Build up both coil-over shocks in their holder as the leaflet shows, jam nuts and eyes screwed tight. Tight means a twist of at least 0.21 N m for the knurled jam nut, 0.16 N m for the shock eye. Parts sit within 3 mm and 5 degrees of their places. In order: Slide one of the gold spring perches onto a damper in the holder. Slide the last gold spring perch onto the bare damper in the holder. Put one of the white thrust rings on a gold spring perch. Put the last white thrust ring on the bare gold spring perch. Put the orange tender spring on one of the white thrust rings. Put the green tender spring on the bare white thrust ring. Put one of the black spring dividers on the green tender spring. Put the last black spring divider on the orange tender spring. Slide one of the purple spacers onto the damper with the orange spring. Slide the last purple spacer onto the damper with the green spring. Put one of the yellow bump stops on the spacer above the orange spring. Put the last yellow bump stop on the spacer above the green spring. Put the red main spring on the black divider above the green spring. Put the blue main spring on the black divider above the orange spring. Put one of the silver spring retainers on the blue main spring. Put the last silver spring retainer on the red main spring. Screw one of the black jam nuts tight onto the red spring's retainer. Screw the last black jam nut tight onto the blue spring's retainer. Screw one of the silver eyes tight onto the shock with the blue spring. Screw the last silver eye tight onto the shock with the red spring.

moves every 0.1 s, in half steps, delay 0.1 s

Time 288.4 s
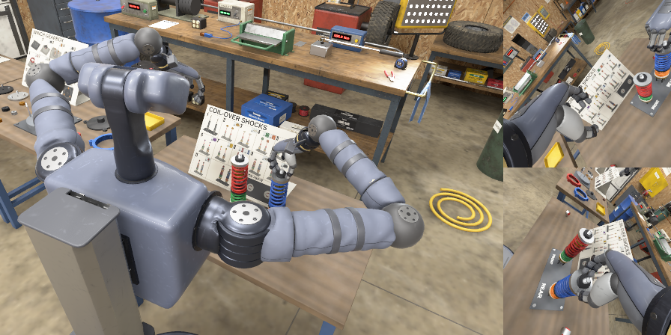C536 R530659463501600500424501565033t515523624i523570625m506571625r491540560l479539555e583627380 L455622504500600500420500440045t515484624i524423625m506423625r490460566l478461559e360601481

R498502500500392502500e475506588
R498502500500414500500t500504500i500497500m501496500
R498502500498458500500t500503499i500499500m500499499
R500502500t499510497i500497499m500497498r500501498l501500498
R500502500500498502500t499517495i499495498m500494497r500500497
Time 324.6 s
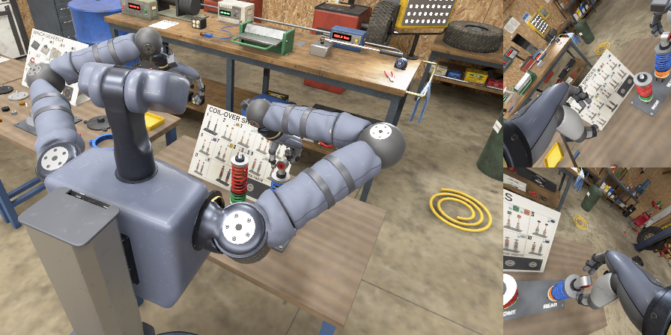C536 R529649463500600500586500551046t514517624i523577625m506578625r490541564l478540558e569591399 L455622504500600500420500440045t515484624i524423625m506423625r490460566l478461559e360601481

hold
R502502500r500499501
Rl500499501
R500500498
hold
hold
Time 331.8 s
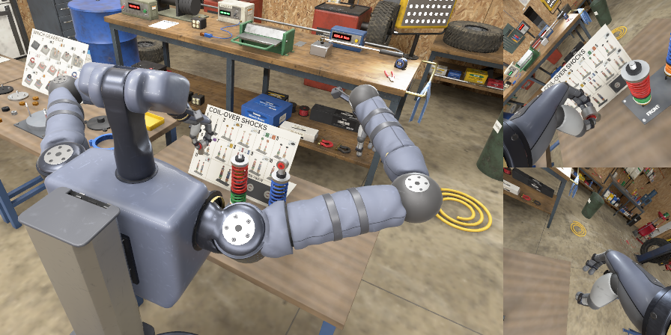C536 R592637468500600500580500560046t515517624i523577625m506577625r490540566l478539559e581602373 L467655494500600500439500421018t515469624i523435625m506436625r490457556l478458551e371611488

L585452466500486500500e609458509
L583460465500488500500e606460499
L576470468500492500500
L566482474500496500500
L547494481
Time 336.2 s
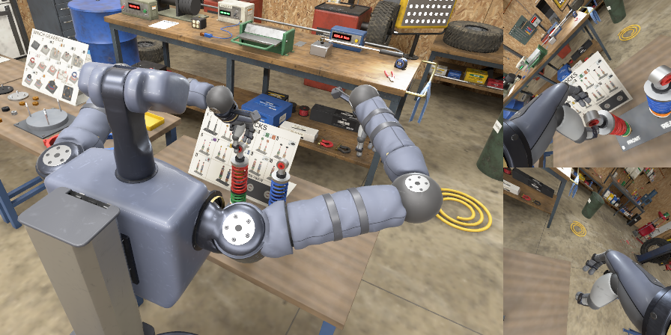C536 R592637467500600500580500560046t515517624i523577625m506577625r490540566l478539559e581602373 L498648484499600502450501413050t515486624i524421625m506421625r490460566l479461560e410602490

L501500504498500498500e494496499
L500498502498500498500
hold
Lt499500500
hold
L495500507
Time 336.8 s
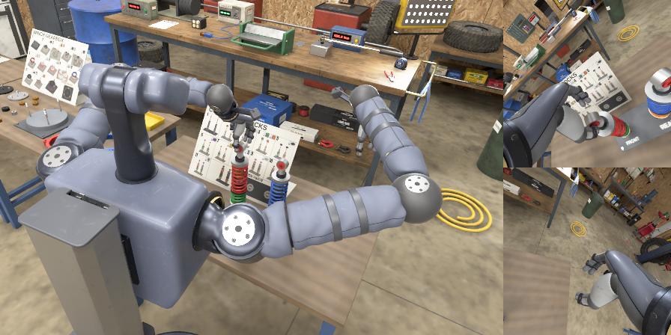C536 R592637467500600500580500560046t515517624i523577625m506577625r490540566l478539559e581602373 L499648485500600500450500413050t515486624i524421625m506421625r490460566l479461560e409602490

L489500518
L490500526
L495502531t499496500
L505502530
L517500525t500493500
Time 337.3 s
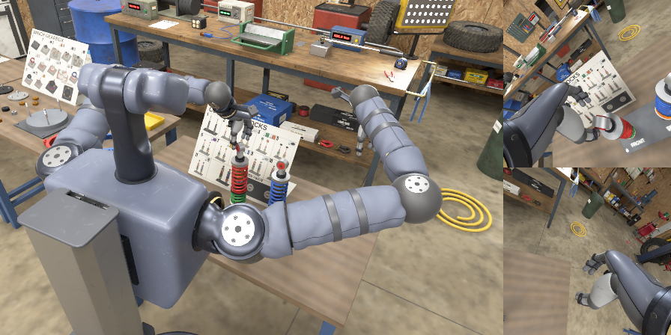C536 R591637467500600500580500560046t515517624i523577625m506577625r490540566l478539559e581602373 L497648490500600500450500413054t514490624i524421625m506421625r490460566l479461560e406603490

L525500516t501493500
L529500503t502493500
L529500491t504494500
L525500481t506496500
L517502473t507500501
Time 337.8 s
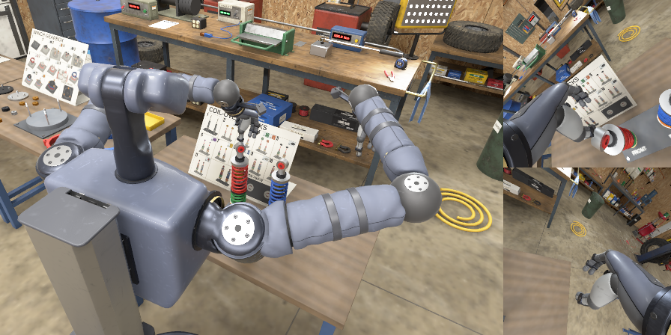C536 R591637468500600500580500560046t515517624i523577625m506577625r490540566l478539559e581602373 L503648493500600500450500413044t510480624i524421625m506421625r490460566l479461560e411604490

L506504466t508504501
L494504465t508509501
L482504469t505513501e494492499
L472504481t500514501e484492501
L466502494t496512500
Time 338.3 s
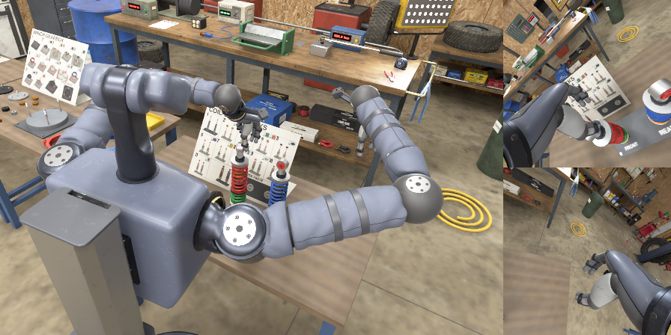C536 R592637467500600500580500560046t515517624i523577625m506577625r490540566l478539559e581602373 L503648486500600500450500413045t522481624i524421625m506421625r490460566l479461560e413603489

L469502508t494509500
L475500519t493506500
L484500525t492502500
L493500528t493497500
L505502528t494494500
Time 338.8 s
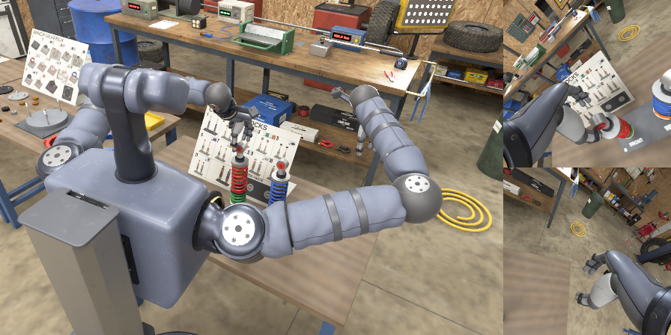C536 R591637467500600500580500560046t515517624i523577625m506577625r490540566l478539559e581602373 L497649489500600500450500413059t516495624i524421625m506421625r490460566l479461560e407603490

L516502523t497491500
L523500514t500490500
L529500503t503490500
L529502491t506491500
R502500498 L527502479t509494501
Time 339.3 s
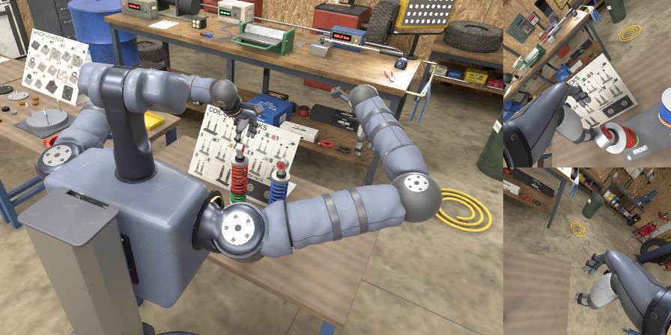C536 R591637468500600500580500560046t515517624i523577625m506577625r490540566l478539559e581602373 L502649493500600500450500413049t507485623i524421625m506421625r490460566l479461560e410604490

L519502470t511499501
L508502464t511503501
L494504465t509508501e500492498
L481504471t506511501e490492500
L472502481t501513501e482494501
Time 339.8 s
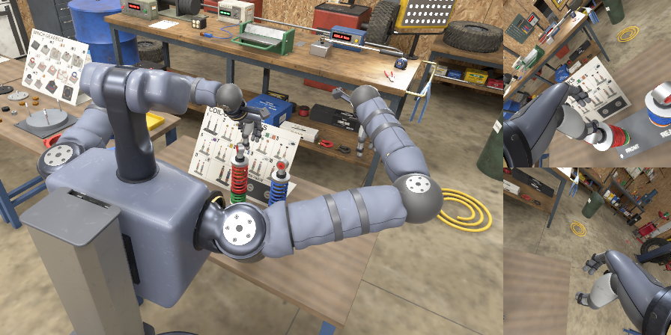C536 R592637467500600500580500560046t515517624i523577625m506577625r490540566l478539559e581602373 L504649487500600500450500413041t521477624i524421625m506421625r490460566l479461560e414603489

R496498501 L466502494t496512501
L468502506t494510500
L475502517t493506500
L482502524t491501500
L493500528t491497500
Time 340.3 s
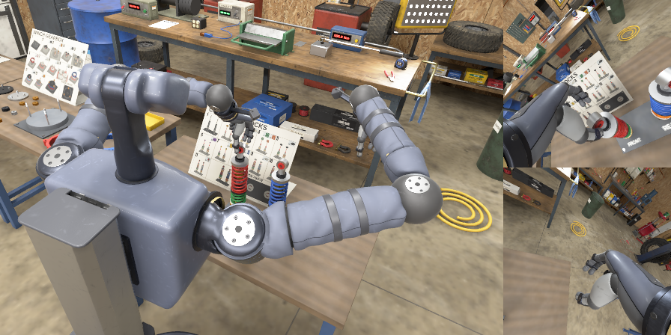C536 R592637467500600500580500560046t515517624i523577625m506577625r490540566l478539559e581602373 L498649487501600500450500413058t520494624i524421625m506421625r490460566l479461560e408603490

L503500530t493494500
L514502524t496492500
L525502514t499491500
L529500503t503491500
L529500491t506492500
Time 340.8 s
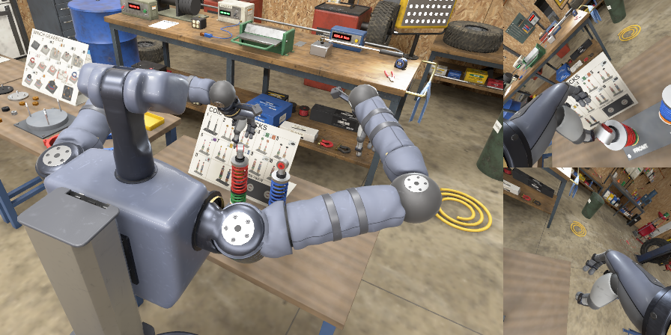C536 R591637468500600500580500560046t515517624i523577625m506577625r490540566l478539559e581602373 L500649493500600500450500413053t507489624i524421625m506421625r490460566l479461560e408604491

R502500498 L525502479t508495500
L517502471t510499501
L508502464t511503501
L495504462t511508501
R500498498 L482504469t508512501e492490499
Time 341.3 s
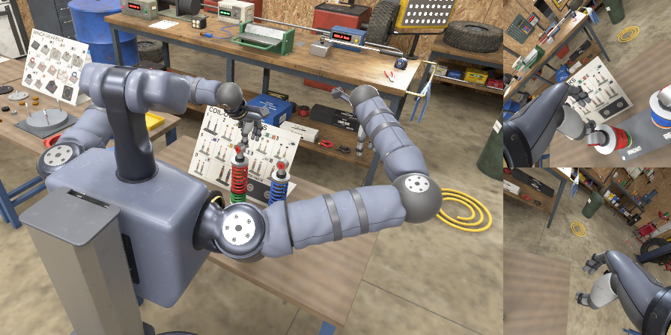C536 R592637468500600500580500560046t515517624i523577625m506577625r490540566l478539559e581602373 L505649489500600500450500413038t516474623i524421625m506421625r490460566l479461560e414604490

L472502481t502514501
L466502494t497512501
L472502501t494510501
L484502503t493507500
Lt492502500
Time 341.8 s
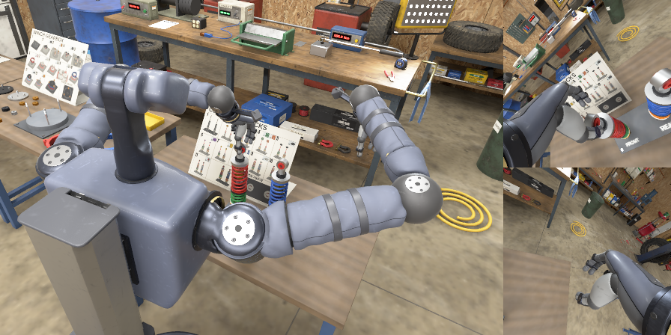C536 R592637467500600500580500560046t515517624i523577625m506577625r490540566l478539559e581602373 L499649485501600500450500413055t522491625i524421625m506421625r490460566l479461560e410603490

Lt493498500
Lt494496500
Lt494495500
Lt495494500
Lt497493500
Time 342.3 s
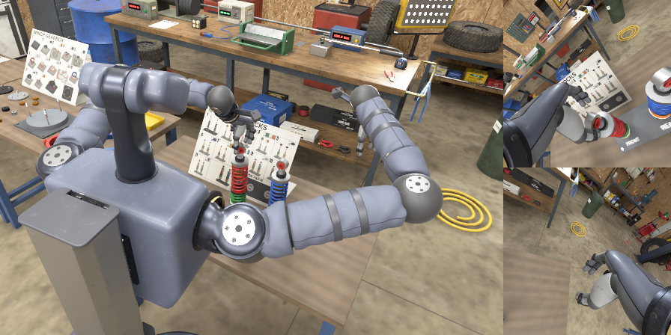C536 R592637467500600500580500560046t515517624i523577625m506577625r490540566l478539559e581602373 L499650485500600500450500413056t514492625i524421625m506421625r490460566l479461560e409603490

Lt498492499
hold
Lt499491499
hold
L500498502500502500500t500490499
L494500491500514500500
L488500478500532500500t501495500i500502500m500502500
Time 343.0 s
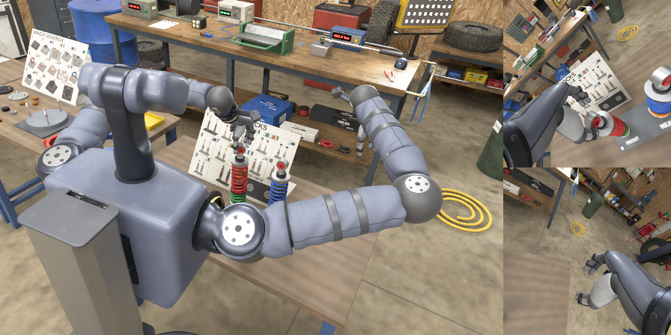C536 R592637467500600500580500560046t515517624i523577625m506577625r490540566l478539559e581602373 L498650484500600500446500416050t514486624i524421625m506421625r490460566l479461560e408603490

L491500481500560500500t501494500i500503500l500500499
L495500493500586500500t502488499i500508500m500507499r500500497l500500497
L496502499500596498500t502480497i499511499m500511498e443538508
L500500500498594498500t500501500i500500501m500500501r500500501l500500501
L502498502500564498500t499506501i500497500m500498501l500500502
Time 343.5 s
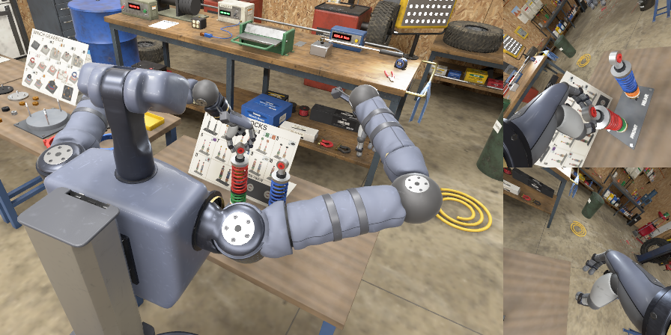C536 R591637467500600500580500560046t515517624i523577625m506577625r490540566l478539559e581602373 L496650482500600500406500466030t516474623i523429625m506429624r490460563l479461557e397609493

L504498501500526498500t499508501m500497501
Lt500503501
Lt500498500i500501500m500501500
Lt500489500i500509500m500510500
Lt500495499i500501500m500502499
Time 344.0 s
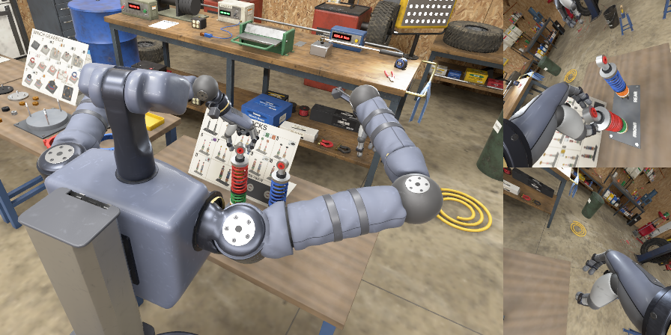C536 R592637467500600500580500560046t515517624i523577625m506577625r490540566l478539559e581602373 L497650482500600500401500486037t515479625i523427625m506427625r490460566l478461559e395613493

Lt501487497i500505499m500505498r500500498l501500498
Lt502479494i499507498m499509496r500500497
Lt502476493i499510498m499511497l501500497
L500500500500502500500t502475491i499511497m500512496r500500497
L502500498500528500500r500500497l500500498
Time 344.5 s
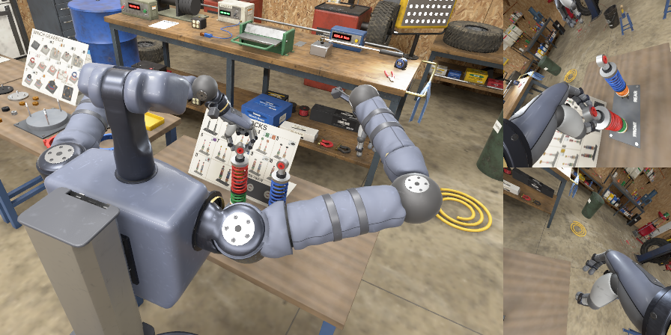C536 R591637467500600500580500560046t515517624i523577625m506577625r490540566l478539559e581602373 L497650482500600500401500486027t515473624i524431625m505432624r491460563l479461557e395613493

L502500498500564500500t502474491i498514496m500510497l500500498
L502500498500586500500r500500497l500499498
L502500498500592500500i498515496l500499498
R500500498 L501500496498592500500t499475491r499499497l500499498
Re500500502 L499500494498592500500e568516496
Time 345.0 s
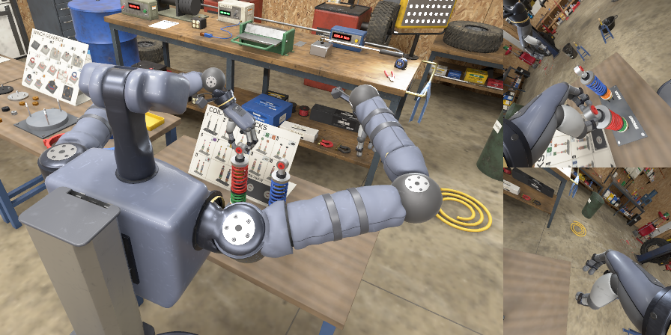C536 R592637468500600500580500560046t515517624i523577625m506577625r490540566l478539559e581602373 L497650483500600500413500549025t520472624i523429625m505435624r491460559l479460553e400621494

L499500492500594500500t494475491i499517495m502505498l500499498
L494500489500594500500t488476491i499519495r500499499
L489500486500570502500t482476492i500519496m502501500
L485500486500536502500t488476492i501517496m501504498r500498499
L485500486500518502500
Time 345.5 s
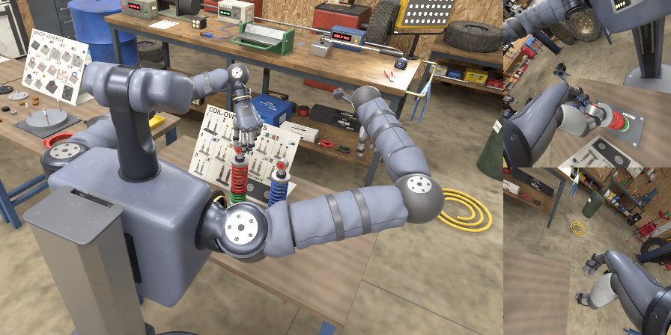C536 R593638468499600500580501560046t515517624i523577625m506577625r490540566l478539559e581602373 L499650483501600500465500594020t533470623i524429626m503441622r490458556l478458551e419623491

L485500486498512502500
L485500486498510502500
Lt492480494i498514497
L483498487500498502500t495491498i499506499m501500500
L484498489500484502500t499500500i500499500m500499500
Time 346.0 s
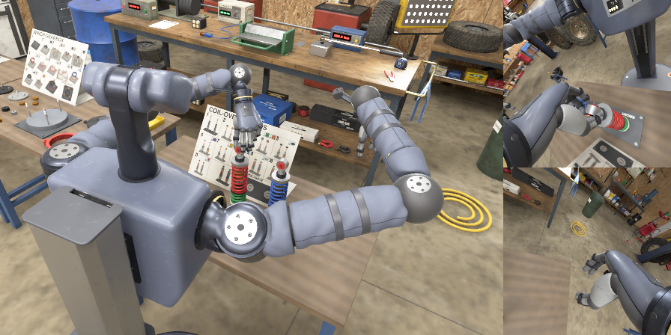C536 R593638468499600500580501560046t515517624i523577625m506577625r490540566l478539559e581602373 L499650483501600500469501595019t535469622i524429625m503442622r490457556l478458551e421623491

L484498489498480502500t499502500i500498500m500498500e475500507
L484498489498482502500t500502500i500497500m500497500e477496506
L489498496500482500500t500503500i500495500m500498500
L496502503500480500500t494510501i500492500m500489501r500501502l500501502
L499502504500480502500t488510502i500496500m501486502r500502506l500502505
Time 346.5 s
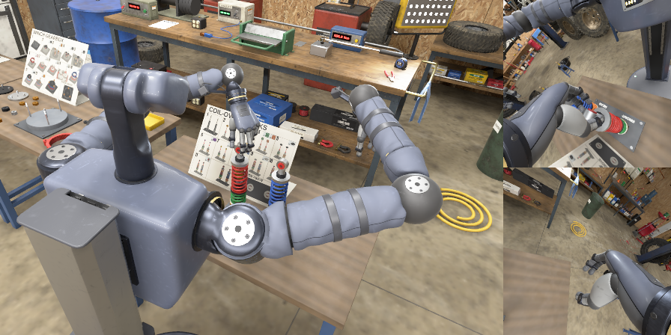C536 R591637467500600500580500560046t515517624i523577625m506577625r490540566l478539559e581602373 L497649481501600499453501588029t534474623i524424626m502435623r490457556l478458551e415623492

R500500500 L500500500500482502500t486508502i500501500m503486502r500501505l500501504
L500498498500488500500t489504501i500502500m503495501r500501503
Lt493502500r500500502l500500502
L500500500500498500500r500500502
Lm501501500r500500502
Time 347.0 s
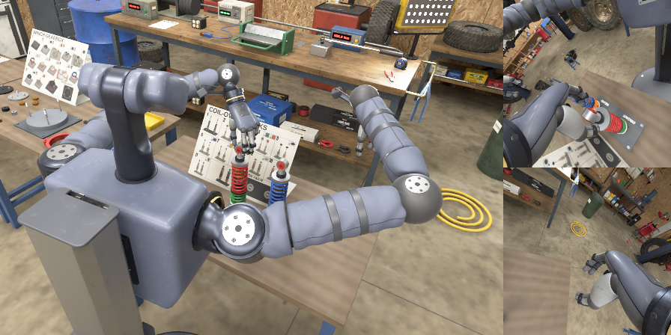C536 R592637467500600500580500560046t515517624i523577625m506577625r490540566l478539559e581602373 L497649482500600499443501582046t517483624i524422626m506422625r490459562l478460556e412623493

Lt499502500i500499500m501499500r500500502l501500502
R498500500 L496490501t499507500i500493500m500493500r500500502
L496478499r500500502
L487462486l500500501
L474446470r500501501l500501501
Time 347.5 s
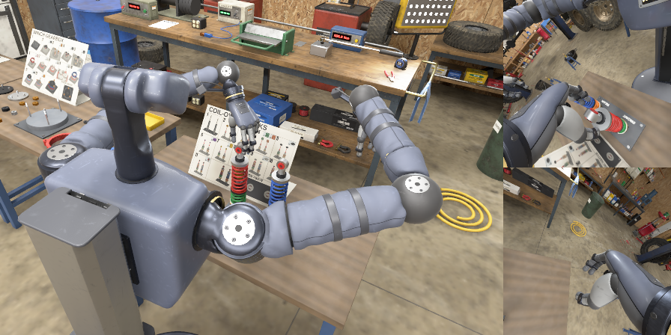C536 R592637467500600500580500560046t515517624i523577625m506577625r490540566l478539559e581602373 L497646481500600499443501582058t515490624i524416626m506416625r490459565l479460559e412622493

L468434455e472464501
L465426441
L473428438
L482434444
L488450457
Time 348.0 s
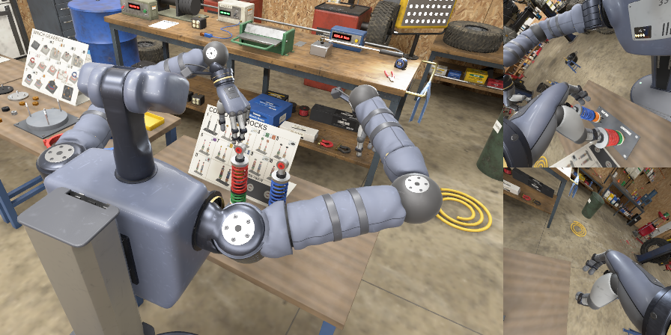C536 R591637467500600500580500560046t515517624i523577625m506577625r490540566l478539559e581602373 L489627467500600500443500582060t515490624i524416626m506416625r490460566l478461560e407613493

L490472469
L493488483
hold
hold
hold
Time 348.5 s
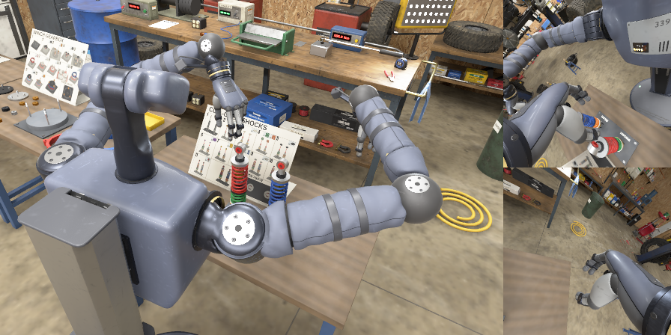C536 R591637467500600500580500560046t515517624i523577625m506577625r490540566l478539559e581602373 L487622462500600500443500582060t515490624i524416626m506416625r490460566l478461560e406609492

hold
hold
hold
hold
hold
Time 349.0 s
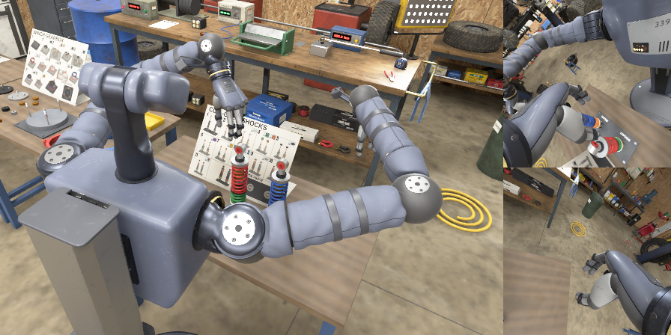C536 R591637467500600500580500560046t515517624i523577625m506577625r490540566l478539559e581602373 L487622462500600499443501582060t515490624i524416626m506416625r490460566l478461560e406609492

hold
hold
hold
hold
hold
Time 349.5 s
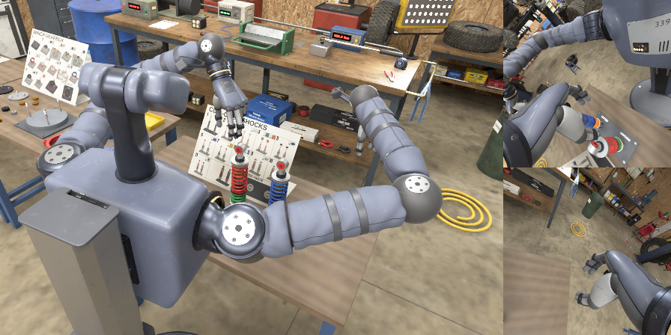C536 R592637467500600500580500560046t515517624i523577625m506577625r490540566l478539559e581602373 L487622462500600499443501582060t515490624i524416626m506416625r490460566l478461560e407609492

done
